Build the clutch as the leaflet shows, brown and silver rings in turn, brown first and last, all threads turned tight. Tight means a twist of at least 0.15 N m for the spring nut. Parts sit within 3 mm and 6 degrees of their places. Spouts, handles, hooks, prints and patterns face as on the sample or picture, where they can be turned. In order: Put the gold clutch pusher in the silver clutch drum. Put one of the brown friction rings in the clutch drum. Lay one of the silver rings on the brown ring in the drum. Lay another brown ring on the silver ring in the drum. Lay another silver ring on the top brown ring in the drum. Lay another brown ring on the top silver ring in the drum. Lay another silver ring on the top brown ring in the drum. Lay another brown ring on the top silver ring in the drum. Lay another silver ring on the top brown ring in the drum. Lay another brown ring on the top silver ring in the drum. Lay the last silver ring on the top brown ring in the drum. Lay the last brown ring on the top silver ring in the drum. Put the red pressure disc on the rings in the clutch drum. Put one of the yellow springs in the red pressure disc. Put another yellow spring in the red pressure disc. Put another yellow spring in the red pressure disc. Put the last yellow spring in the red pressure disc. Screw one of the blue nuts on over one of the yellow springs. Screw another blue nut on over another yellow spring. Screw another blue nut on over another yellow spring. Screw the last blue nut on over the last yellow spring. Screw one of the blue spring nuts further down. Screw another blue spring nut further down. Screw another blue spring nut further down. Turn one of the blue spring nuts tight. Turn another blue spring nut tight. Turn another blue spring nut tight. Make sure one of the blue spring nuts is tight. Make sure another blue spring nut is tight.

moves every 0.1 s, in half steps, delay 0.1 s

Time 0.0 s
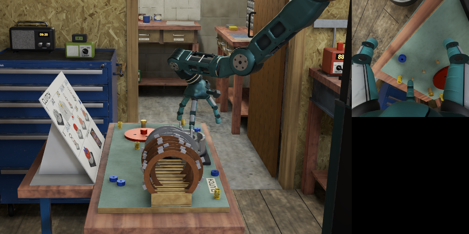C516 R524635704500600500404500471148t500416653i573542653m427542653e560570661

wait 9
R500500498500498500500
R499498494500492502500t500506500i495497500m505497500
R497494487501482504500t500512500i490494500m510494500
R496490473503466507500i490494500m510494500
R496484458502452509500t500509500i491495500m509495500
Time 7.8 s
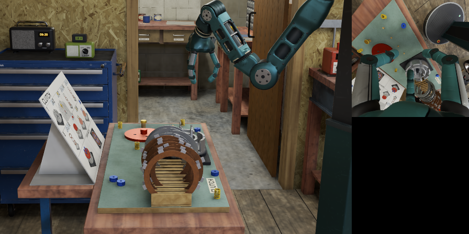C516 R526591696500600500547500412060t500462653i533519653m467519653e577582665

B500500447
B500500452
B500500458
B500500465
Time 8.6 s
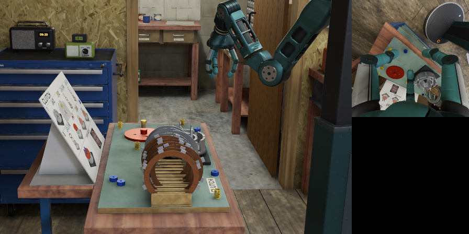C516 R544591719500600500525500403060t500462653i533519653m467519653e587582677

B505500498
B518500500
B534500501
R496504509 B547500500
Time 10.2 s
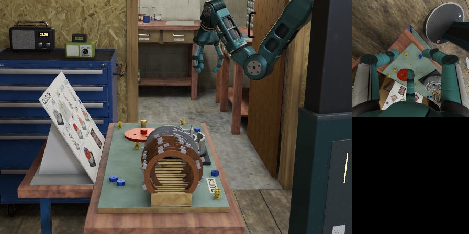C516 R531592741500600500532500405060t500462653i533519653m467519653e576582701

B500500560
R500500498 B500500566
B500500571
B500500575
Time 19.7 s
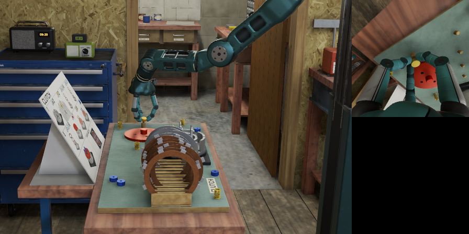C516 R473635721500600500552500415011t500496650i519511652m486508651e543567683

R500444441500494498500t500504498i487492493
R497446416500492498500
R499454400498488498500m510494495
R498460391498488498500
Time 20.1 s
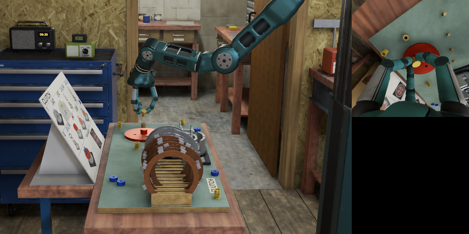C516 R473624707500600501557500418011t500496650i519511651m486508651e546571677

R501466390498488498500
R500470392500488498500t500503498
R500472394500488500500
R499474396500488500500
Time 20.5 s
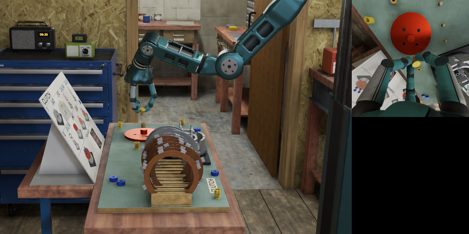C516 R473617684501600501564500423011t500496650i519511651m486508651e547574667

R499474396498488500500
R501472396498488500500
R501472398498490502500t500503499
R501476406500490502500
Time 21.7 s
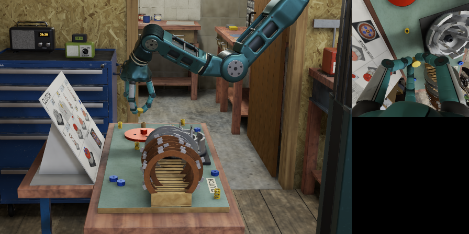C516 R473608646500600500574500433011t500496650i519511651m486508651e546572649

Ri487492493m511495495
Ri487492493m511495495 B496500500
Ri487492493m511495494 B484500500
Ri487492493m511495494 B468500500
Ri487491493m511495494 B454500500
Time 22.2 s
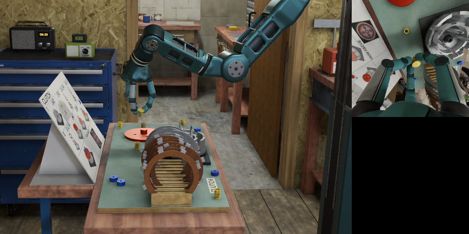C516 R474608646501600500574499433011t500496650i519511651m486508651e549572649

R515490499i487491493m511495494 B446500500
Ri487491493m511495494 B444500500
Ri487491493m511495494 B450500500
Ri487491492m511495494 B463500499
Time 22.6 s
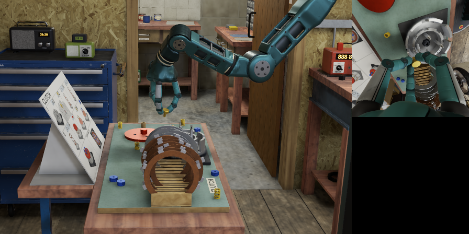C516 R497607646500600500574500433011t500496650i519511651m486508651e569572648

Ri486491492m511495494 B480500499
Ri486491492m511495494
Ri487491493m511495494
Ri487491493m511495494
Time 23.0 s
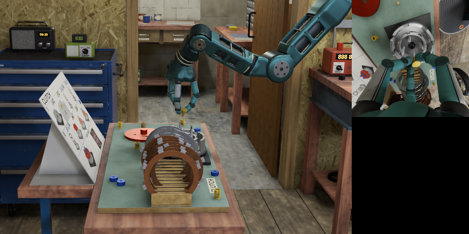C516 R507607646500600500574500433011t500496650i518511651m486508651e580573648

Ri487491493m511495494
Ri487491493m511495494
Ri487491493m511495494
Ri487491492m511495494
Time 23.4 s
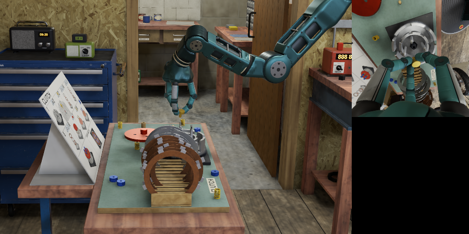C516 R506608646500600500574500433011t500496650i518511651m486508651e579572648

Ri487491492m511495494
Ri487491492m511495494
Ri487491493m511495494
R502500500i487491493m511495494
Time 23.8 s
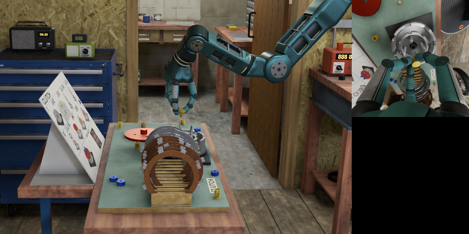C516 R506608646500600500574500433011t500496650i518511651m486508651e579572648

R502504500i487491493m512495494
R502512500i487491493m512495494
R502518500i487491493m512495494
R502520498i487491493m512495494
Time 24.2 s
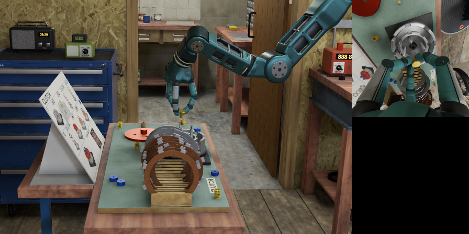C516 R506609646500600500574500433011t500496650i518511651m486508651e580573648

R502516498i487491493m512495494
R502512498i487491493m512495494
R502508500i487490493m512495494
Ri486490493m512495494
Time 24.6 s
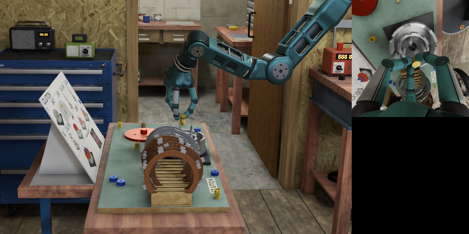C516 R507612646500600500574500433011t500496650i518511651m486508651e581574648

Ri486490492m512495494
Ri486490492m512495494
Ri486490492m512495494
R500498500i486490492m512495494
Ri486490492m512495494
R500498502i486490492m512495494
Ri486490492m512495494
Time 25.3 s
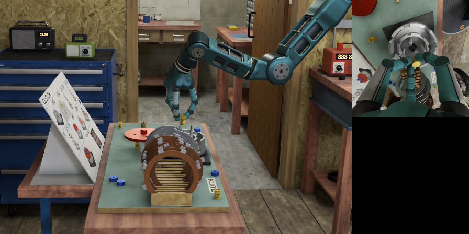C516 R507613646500600500574500433011t500496650i518511651m486508651e581574649

Ri486490492m512495494
Ri486490492m512495494
Ri486490492m512495494
R500502500i486490492m512495494
R500506502500498500500t501502499i486490492m512495494
R500518502t501502499i486490492m512495494
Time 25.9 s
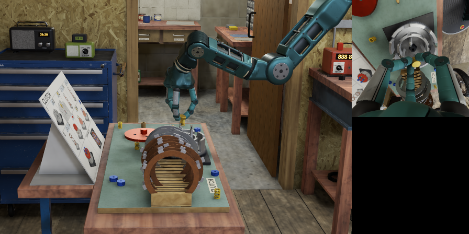C516 R507613646500600500574500433011t500496650i518511651m486508651e581574649

R497530504t501502499i486490492m512495494
R497540504t501502499i486490492m512495494
R498542502t501502499i486490492m512495494
R500538500t501502499i486490492m512495494
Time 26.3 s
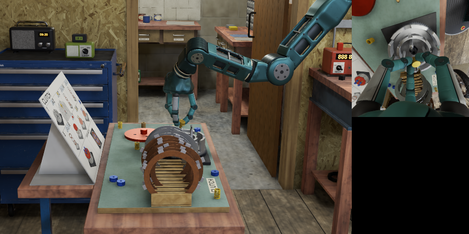C516 R506618647500600500575500434011t500496650i518511651m486508651e582575649

R500528500t501502499i486490492m512495494
R500516500t501502499i486490492m512495494
R500504500500500502500t501502499i486490492m512495494
Rt501502499i486490492m512495494
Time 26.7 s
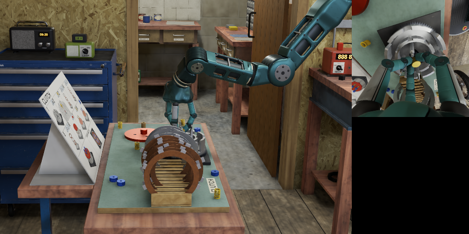C516 R506624647500600500575500434011t500496650i518511651m486508651e583575649

Rt501502499i486490492m512495494
R500500500t501502499i486490492m512495493
R500502500t501502499i486490492m512495493
R500506500t501502499i486490492m512495493
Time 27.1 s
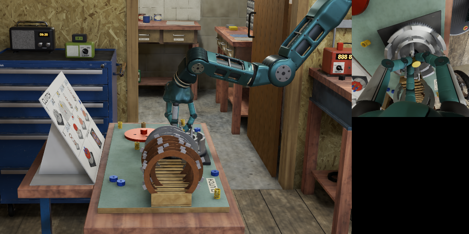C516 R506624647500600500575500434011t500496650i518511651m486508651e583576649

R498510500t501502499i486490492m512495494
R500512500t501502499i486490492m512496494
R500510500t501502499i486490492m512496494
R500510500t501502499i486490492m512496494
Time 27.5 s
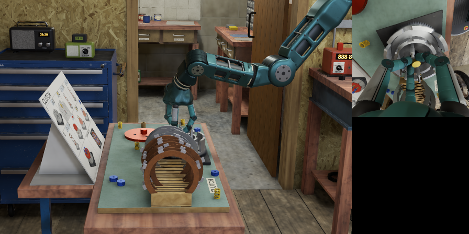C516 R506626647500600500575500434011t500496650i518511651m486508650e583576649

R500512500t501502499i487490492m512496494
R500516500t501502499i487490493m512496494
R502518500t501502499i487490493m512496494
R502520500t501502499i487490493m512496494
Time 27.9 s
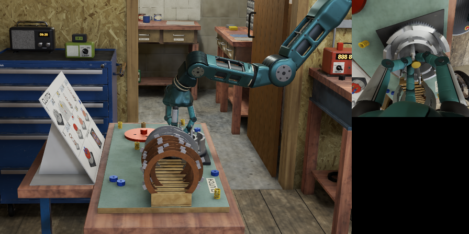C516 R506627647499600500575501434010t500496650i518510650m486508650e583576649

R498502500t501502499i487490493m512496495
R496492499t500505497i494497498m507496497
Rt500506497
Rt500507497
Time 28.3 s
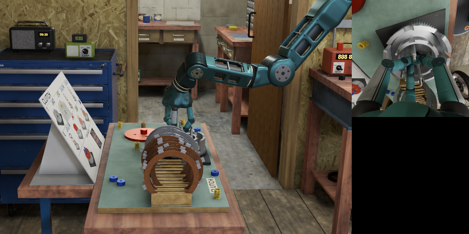C516 R505628647499600500575500434000t500496650i509505647m491505648e583576649

R502498500
Ri496498499m507496497
hold
R502502500t500497502i507504505m495503504
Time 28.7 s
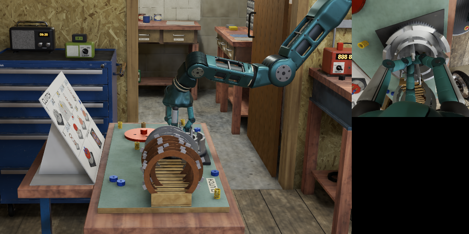C516 R506627647499600500575500434000t500497650i510506648m491505649e583576649

R502504500t500499502i503502504m498501503
R502504500m499500503
R500504500i498499501m502499501
R500504500i497498500m504498500
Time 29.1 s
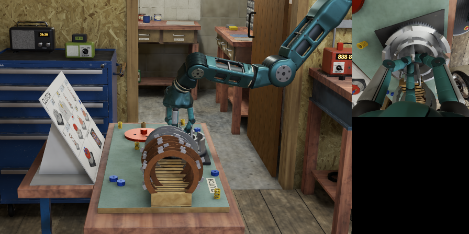C516 R506628647500600500575500434006t500496652i513508652m488507652e583576649

R500506500i496498500m505497500
R500506500i496498500
R500506500m501499500
Ri496498501
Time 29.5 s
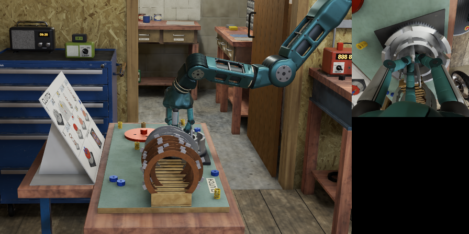C516 R506629647499600500575500434002t500495653i510506652m490506654e584576650

Rt500504498i497498498m506496496
R498504500t500505498i497498498m508496496
R498504500
R498502500t500504498
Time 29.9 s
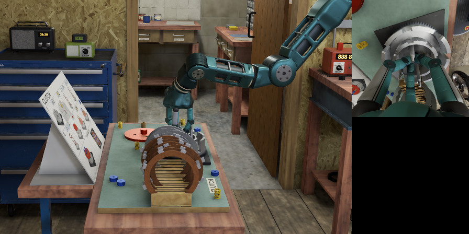C516 R506629647499600500575500434001t500496653i509505652m490506653e583576649

R500498502t500503498
R502498502
R502502502t500504498i497498498
hold
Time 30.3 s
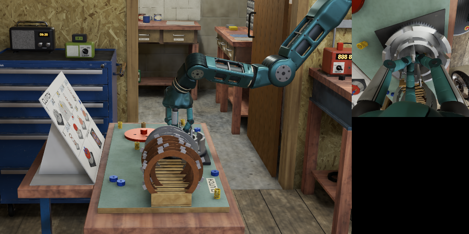C516 R506628647499600500575500434000t500496653i509505652m491505653e583576650

R502506500t500504498m506497497
R502506500
Rt500503498
R502504502
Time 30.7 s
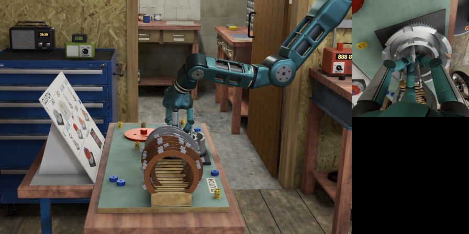C516 R506629647499600500575500434000t500496653i509505651m491505653e583576650

R504502501m505497497
R502502500
hold
hold
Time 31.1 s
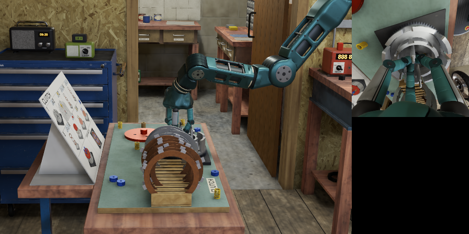C516 R506629647499600500575500434000t500495652i509505651m491505653e584576650

R500504498
R500506498
R502506500
R502504498t500503498
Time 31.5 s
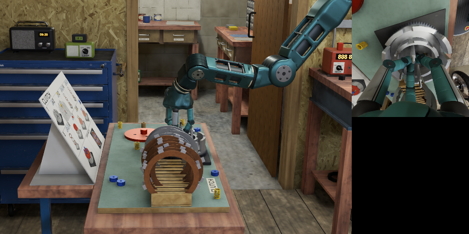C516 R506629647499600500575500434000t500495652i509505651m491505653e584576650

R501502496
hold
hold
R500504498
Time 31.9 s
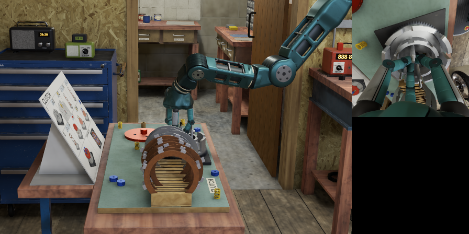C516 R506629647500600500575500434000t500495652i509505651m491505653e584576649

R500506500
Rt500503498m504498497
R498504498
R498502498i498499500m504498498
hold
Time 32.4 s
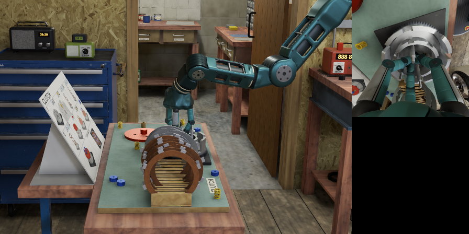C516 R506629647500600500575500434000t500495652i509505651m491505652e584576649

R498504498t500502498
Rt500502499i498499499
hold
Rt500503499
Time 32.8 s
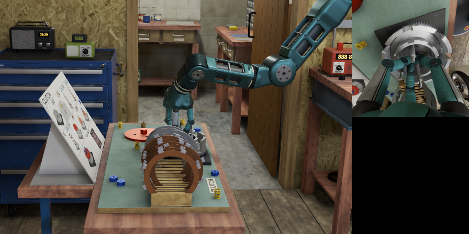C516 R506629646500600500575500434000t500495652i509505651m491505652e583576649

R496502499t500502499m504498498
R496500499
R498502500
hold
R500504498
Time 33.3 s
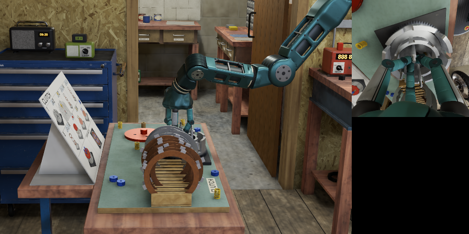C516 R506629646500600500575500434001t500495652i509505651m491505652e583576649

R500506498
R498506500
R498504500
R496502501
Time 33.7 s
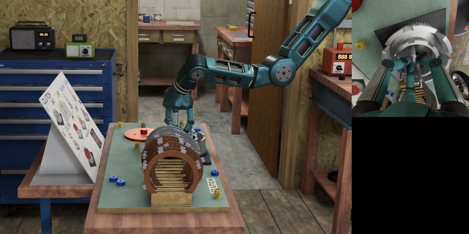C516 R506629646500600500575500434000t500494652i509505651m491505652e583576649

R498502502
hold
R502504500t500498500i502501502m499501500
Rt500499500i499500502m502499500
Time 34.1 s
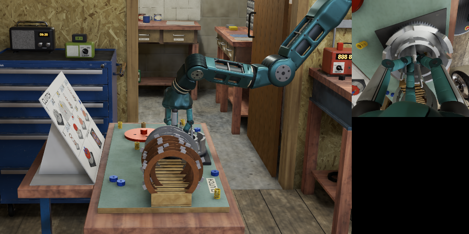C516 R505629646500600500575500434000t500494652i509505651m491505652e583576649

R500506500
R502506502i499499501
R501504504i498499501m503498500
R499504506i497499501
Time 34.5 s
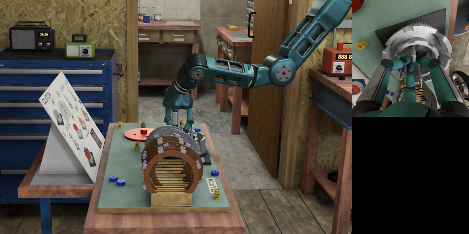C516 R506629647499600500575500434000t500493652i507504651m492505653e583576649

R499502506t500498500
R501500504t500499499i499500500m502499498
R501498504t500503498i496498497m506497496
R504496501t500505498i494497496m507496496
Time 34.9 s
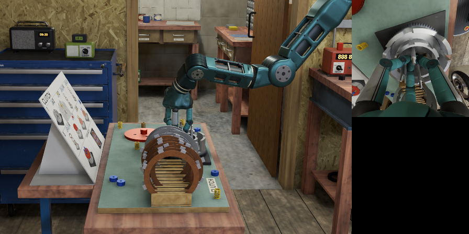C516 R506629647500600500575500434001t500491652i507504653m492504653e583576650

R500496498t500506498i493496496m508496496
R499500496t500503499i496498498m505497498
hold
R498504500
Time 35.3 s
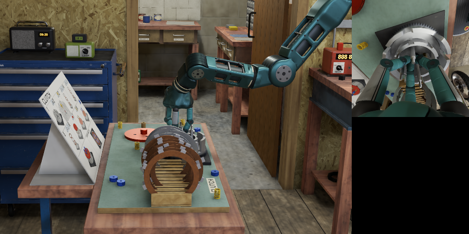C516 R506629647500600500575500434000t500492652i507504652m493504653e584576650

R500506500m505497497
R500506500
R500506500
hold
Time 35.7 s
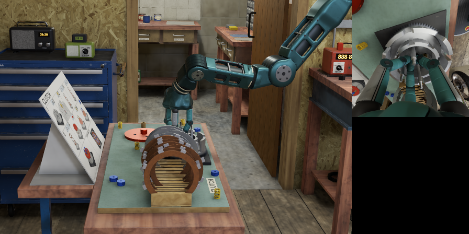C516 R506630647499600500575500434000t500492652i507504652m493504653e584576650

R500506500
hold
R500506500
hold
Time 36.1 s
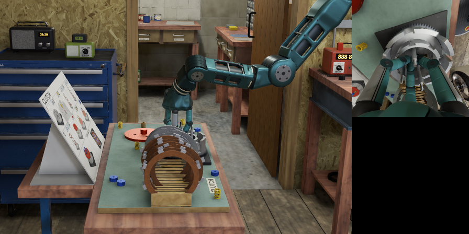C516 R505630647500600500575500434000t500492652i507504652m493504653e583576650

R502504498
R500504498
R500504500
R500504500m504498497
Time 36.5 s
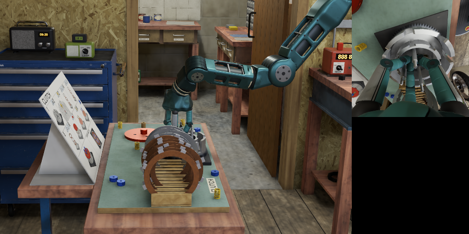C516 R506631647500600500575500434000t500492652i507504652m493504653e583576650

R500504500
R500504500
hold
R500504500
